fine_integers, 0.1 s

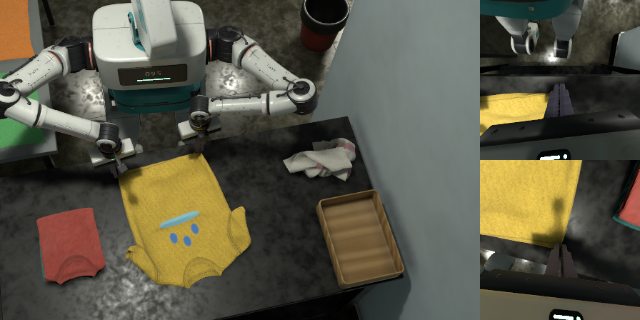R 336 -141 23, 0 1 -100, 24 -97 -1, 6. L 270 128 22, 0 0 -100, -25 97 0, 2. Base. Camera 1182 7 1882, -41 12 -90, 13 99 7
33644,-14089,2299,-31093,-3786,-56,581,26988,12820,2248,-3938,31137,-40,184,0,0,0

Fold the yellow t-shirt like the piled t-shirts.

33730,-14469,2599,-31179,-3797,-70,2577,26899,13208,2548,-3947,31121,-8,2584,-10,-2,0
